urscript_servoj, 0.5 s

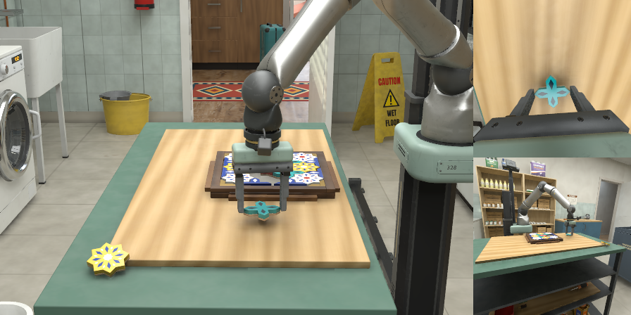R joints 55 46 6 85 -6 49 -55, 410 -464 50, 0 0 -100, 13 -99 0, 71. Torso joints 511. Camera 1588 -478 529, -95 -3 -31, -3 100 -1
servoj([0.9677, 0.7965, 0.1059, 1.4915, -0.0997, 0.8604, -0.9541])
rq_move(89)
set_torso([0.511])

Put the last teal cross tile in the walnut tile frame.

servoj([1.1112, 0.6497, 0.0942, 1.6954, -0.0804, 0.7982, -1.0531])
rq_move(113)
